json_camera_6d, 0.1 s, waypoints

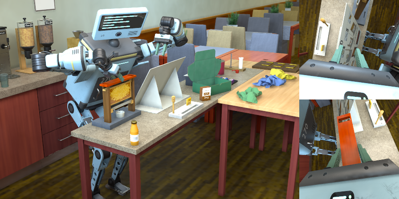R -180 -119 2128, 40 50 77, 83 16 -54, 51. L 66 -292 2386, -23 97 -5, -83 -17 53, 38. Base. Camera 791, -1 -95 -31
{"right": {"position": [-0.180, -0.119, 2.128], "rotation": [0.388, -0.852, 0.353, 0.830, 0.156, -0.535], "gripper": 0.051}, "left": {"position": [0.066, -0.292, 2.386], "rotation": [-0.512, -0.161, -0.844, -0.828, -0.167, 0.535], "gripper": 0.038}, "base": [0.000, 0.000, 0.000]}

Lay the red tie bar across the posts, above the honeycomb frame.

{"right": {"position": [-0.180, -0.113, 2.129], "rotation": [0.388, -0.852, 0.353, 0.830, 0.156, -0.535], "gripper": 0.042}, "left": {"position": [0.065, -0.292, 2.385], "rotation": [-0.510, -0.170, -0.843, -0.827, -0.173, 0.535], "gripper": 0.038}, "base": [0.000, 0.000, 0.000]}
